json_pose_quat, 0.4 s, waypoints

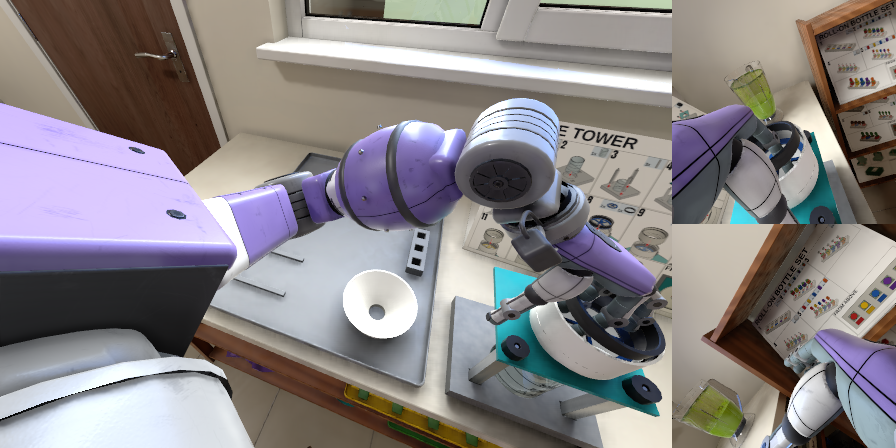R 263 -314 94, 98 21 0, 21 -98 0, 96, tips 15 -12 123, 21 106 124, 4 106 125, -13 107 122. L 427 -11 202, -6 -22 -97, -65 75 -13, 95, tips 16 26 117, 21 -53 123, 5 -114 124, -12 -57 121. Base. Head 50 46. Camera 148 62 497, 45 53 -72, 76 -65 0
{"right": {"position": [0.263, -0.314, 0.094], "rotation": [0.074, -0.703, -0.074, -0.703], "gripper": 0.096, "thumb": [0.015, -0.012, 0.123], "index": [0.021, 0.106, 0.124], "middle": [0.004, 0.106, 0.125], "ring": [-0.013, 0.107, 0.122]}, "left": {"position": [0.427, -0.011, 0.202], "rotation": [0.067, 0.341, -0.933, 0.092], "gripper": 0.095, "thumb": [0.016, 0.026, 0.117], "index": [0.021, -0.053, 0.123], "middle": [0.005, -0.114, 0.124], "ring": [-0.012, -0.057, 0.121]}, "base": [0.000, 0.000, 0.000], "head": [0.869, 0.809]}

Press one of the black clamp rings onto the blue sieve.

{"right": {"position": [0.264, -0.315, 0.094]}, "left": {"position": [0.428, -0.012, 0.199], "rotation": [0.072, 0.342, -0.933, 0.087], "gripper": 0.096, "thumb": [0.016, 0.027, 0.117], "index": [0.022, -0.059, 0.125], "middle": [0.001, -0.120, 0.122], "ring": [-0.013, -0.060, 0.121]}}
